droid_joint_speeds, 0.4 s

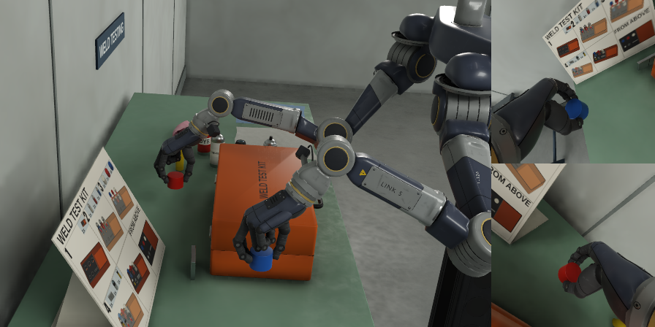R joints -27 54 42 54 -24 -62 -16, 688 -101 121, 1 0 -100, 99 14 0, 35, tips 15 21 124, 24 71 125, 6 72 125, -10 42 57, -21 41 52. L joints 83 59 -72 104 49 -78 20, 474 404 212, 0 0 -100, -98 -18 0, 37, tips 15 -20 124, 24 -72 125, 6 -72 125, -10 -43 56, -22 -42 51. Torso joints 635. Base. Camera 542 1419 837, -2 -92 -40, -100 0 7

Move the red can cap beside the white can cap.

[0.00, 0.17, -0.05, 0.38, -0.03, -0.50, -0.13, 0.78, 0.000, 0.000, 0.000, 0.000, 0.000, 0.000, 0.000, 0.000, 0.000, 0.000, 0.000, 0.000, 0.000, 0.000, 0.000, 0.00, 0.00, 0.00, 0.00, 0.00, 0.00, 0.00, 0.78, 0.000, 0.000, 0.000, 0.000, 0.000, 0.000, 0.000, 0.000, 0.000, 0.000, 0.000, 0.000, 0.000, 0.000, 0.000, 0.000, 0.000, 0.000, 0.000]
